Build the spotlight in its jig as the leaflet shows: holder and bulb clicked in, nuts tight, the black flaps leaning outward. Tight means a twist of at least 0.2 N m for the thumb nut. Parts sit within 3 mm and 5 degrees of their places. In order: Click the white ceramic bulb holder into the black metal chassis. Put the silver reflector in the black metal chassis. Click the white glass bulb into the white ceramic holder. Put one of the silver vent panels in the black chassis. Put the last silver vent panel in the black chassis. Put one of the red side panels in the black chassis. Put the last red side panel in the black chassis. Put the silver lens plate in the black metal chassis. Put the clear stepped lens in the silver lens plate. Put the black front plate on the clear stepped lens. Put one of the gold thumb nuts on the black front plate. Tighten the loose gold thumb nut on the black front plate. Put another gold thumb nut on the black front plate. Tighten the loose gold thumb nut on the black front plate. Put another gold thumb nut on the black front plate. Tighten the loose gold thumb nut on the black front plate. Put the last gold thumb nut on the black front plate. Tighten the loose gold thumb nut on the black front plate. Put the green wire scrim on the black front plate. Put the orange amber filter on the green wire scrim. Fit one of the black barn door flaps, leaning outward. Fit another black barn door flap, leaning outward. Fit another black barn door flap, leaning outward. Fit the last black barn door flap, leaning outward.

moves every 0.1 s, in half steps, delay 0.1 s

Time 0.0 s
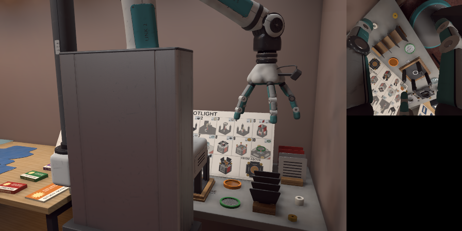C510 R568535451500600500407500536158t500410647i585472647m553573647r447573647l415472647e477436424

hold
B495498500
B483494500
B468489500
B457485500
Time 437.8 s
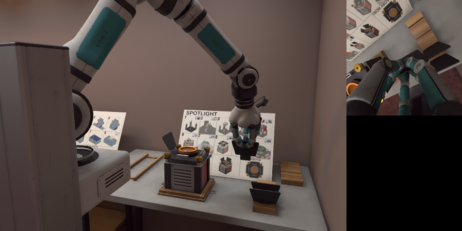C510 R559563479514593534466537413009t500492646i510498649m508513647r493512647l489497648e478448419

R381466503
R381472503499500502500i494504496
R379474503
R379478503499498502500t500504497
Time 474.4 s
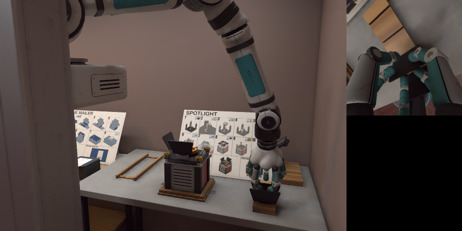C510 R576597465511595528465530411037t500473646i526492646m516522647r485522647l475492646e518451428

Rt500503500i497501500m498497500r502497500l503501500
Rt500504500i496501500m497496500r503495500l504501500
Rt500504500m497495500l504501500
Rt500504500i496501500m497495499r503495499l505502500
Rt500504500i496502500m497495499r504495499l505502500
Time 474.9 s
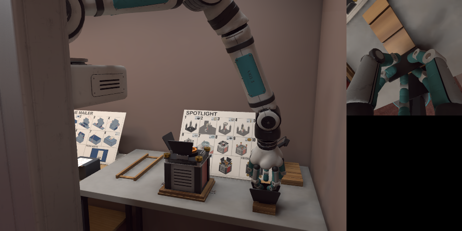C510 R576597465511595528465530411028t500477646i522493646m513518647r487517647l478493647e518451428

Rt500504500i496502500m497496500r503496500l505502500
Rt500504500i496502500m497497500r503497500l505502500
R498498499t500504500i495501500m497496500r503496500l505502500
Rt500504500i495501500m497496500r503496500l505502500
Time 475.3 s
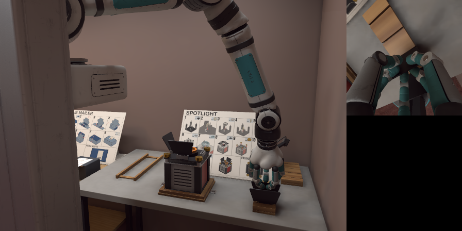C510 R576597465511595528465530411017t500482646i518495647m510513647r491513647l484495647e518451428

Rt500504500i495501500m497496500r503496500l506502500
Rt500504500i495502499m500500499r500500499l506502499
Rt500504500i495503500l507503499
Rt500505500i495503500l508503500
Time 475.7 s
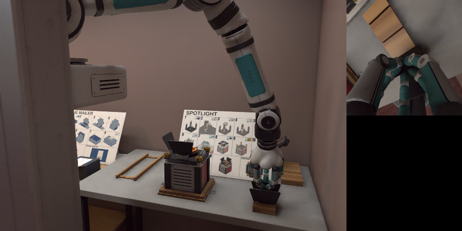C510 R576597465511595528465530411012t500487647i513495647m508512647r492512647l488495648e518451428

Rt500505500i494503500l508503501
Rt500506500i492503501m500499500
Rt500507499i492503501
Rt500505497i492502496m498496498r502495498l509503495
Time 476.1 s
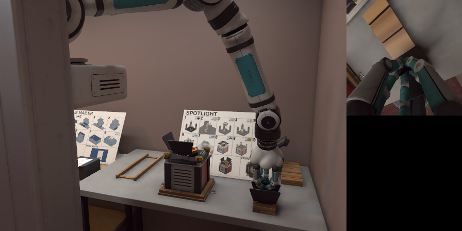C510 R576597465511595528465530411013t500489649i510497650m509514647r492514647l491497651e518451428

Rt500505496i492502493m497494497r503494497l510503494
hold
hold
Rt500504497i493502495m498495497
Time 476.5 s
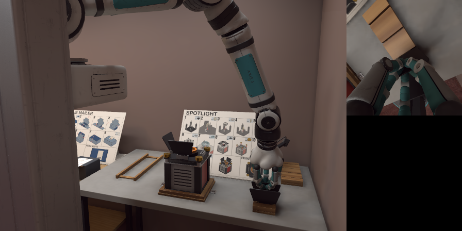C510 R576597465511595528465530411011t500490647i509498648m508514647r492514647l492498650e518451428

Rl509503495
Ri494502495
Ri494502496
R498484499t500504498l508504496
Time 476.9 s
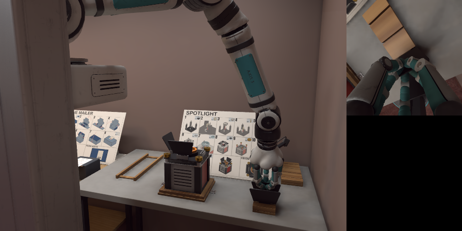C510 R576597465511595528465530411011t500490647i509498647m508513646r492513647l492498650e518451428

R498462499
R494436500500496500500t500503498
R488414503500490500500
R476398512502478499500r501495498
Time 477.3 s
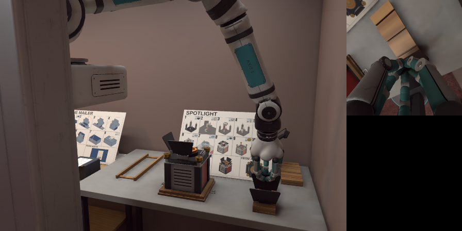C510 R575585465510595528468530410011t500490647i510498647m508513646r493513646l492498650e515441427

R461394523504462499500t500503498i494503497
R442402532506444498500
R426416542506426500500l507504496
R416434549507416502500t500503498i495503496
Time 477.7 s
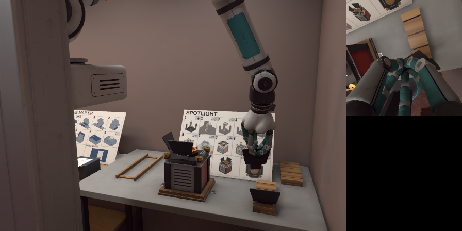C510 R564564472499594534505534406011t500489646i509498648m508513646r493513646l492498650e506425427

R413450552509412504500
R411462553510410506500
R411468553508410508500i495503497
R416476551506414509500
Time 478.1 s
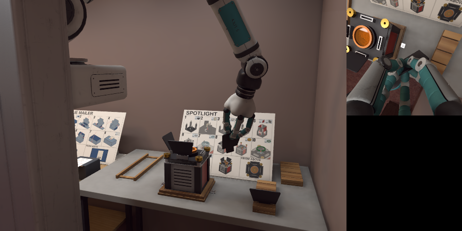C510 R547556482478592532554539425011t500490646i510498647m508513646r493513646l492498650e502421430

R424486547506422509500
R438500537504438507500t500503498
R457512524502458506500
R476514512501476504500
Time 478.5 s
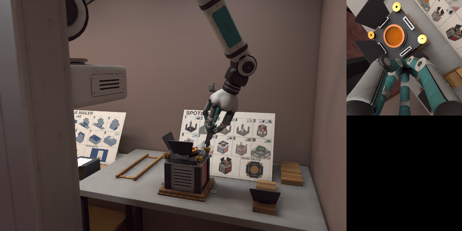C510 R532555491460590519581544462011t500489646i510498647m508513646r493513646l492498650e499424439

R490508503
R498502499
hold
Rl506505496
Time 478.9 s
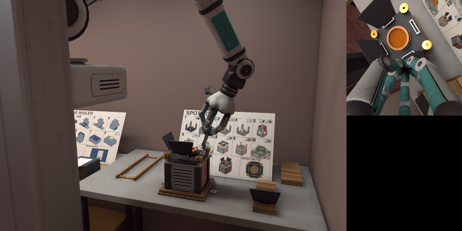C510 R530556492458589516583545468011t500489646i510498647m508513646r493513646l492498650e499426442

hold
hold
Rt500502498
hold
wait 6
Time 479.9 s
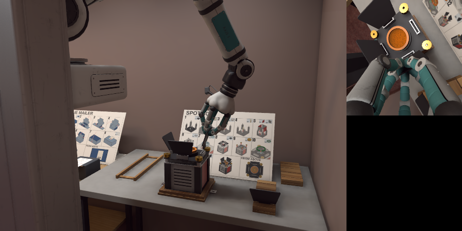C510 R530557492458589516583545468011t500489645i510498647m508513646r493513646l492498650e499426442

hold
hold
hold
hold
hold
hold
hold
Ri496504497
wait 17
R498500499501500502500
R495502497499502504500
R495504497498502507500
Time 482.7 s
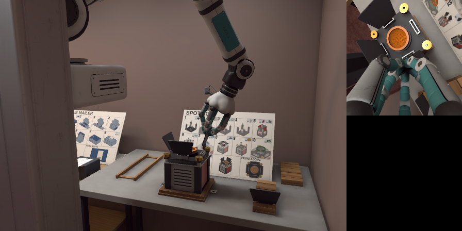C510 R530557492457589516583546468011t500489645i510498647m508513646r493513646l492499650e500427442

R495504497498502507500
R497508497
R498510499
R498512499
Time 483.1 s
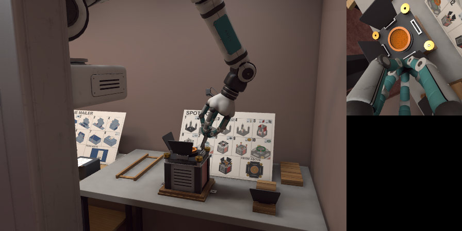C510 R530558492454587516581548466011t500489645i510498647m508513646r493513646l492499650e501429442

R498512499
R498512499
R498514499
R498514499
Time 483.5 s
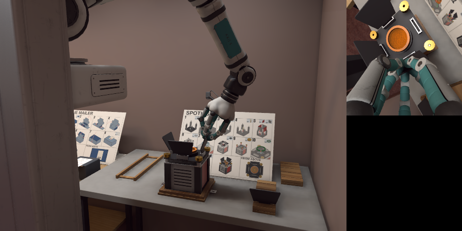C510 R530562492454587516580549466011t500489645i510498647m508513646r493513646l492499650e502432443

R498510499
R498504499
hold
hold
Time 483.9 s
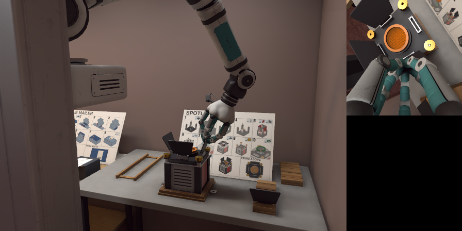C510 R530564492454587516581548466011t500489645i510498647m508513646r493513646l492499649e502433443

hold
hold
hold
hold
hold
hold
hold
Ri495503497
hold
hold
hold
Rl505505497
hold
hold
hold
hold
hold
hold
hold
hold
hold
hold
hold
hold
hold
Rt500502498
Ri496503497
hold
Rt500502499
hold
hold
hold
hold
hold
hold
hold
hold
hold
hold
hold
Ri495503497
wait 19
Rl506505497
hold
hold
hold
hold
hold
hold
hold
hold
hold
hold
hold
hold
hold
hold
hold
hold
hold
hold
Ri494503497
hold
Rt500503499
hold
hold
hold
hold
hold
hold
hold
Ri495503497
hold
hold
hold
hold
hold
hold
Rl505505496
Rt500502498
hold
Rl505505497
Rt500499500i499502498m500498499r500497499l501504498
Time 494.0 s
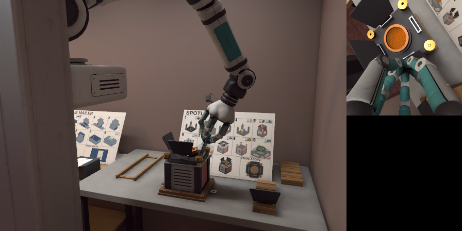C510 R530564492454587516581548466011t500489645i509498647m508513646r493513646l492498649e502433443

Rt500491501i507499500m503502500r496502500l491500500
Rt500485501i514497500m506506501r493506500l480497501
Ri515496500m506506500r493506500l482496498
Rm505505500r494506500l486496497
Rt500498500i505498500m502503500r498503500l495497498
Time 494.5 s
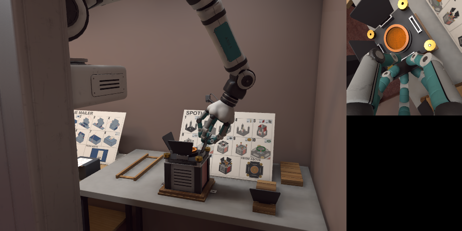C510 R529564492454587516581548466031t500475646i522495646m513518646r487518646l477496648e502433443

Rl499498500
Rt500501500i500499500l501499500
Ri499499500l502500500
Rl502500500
hold
Rt500501501l501499500
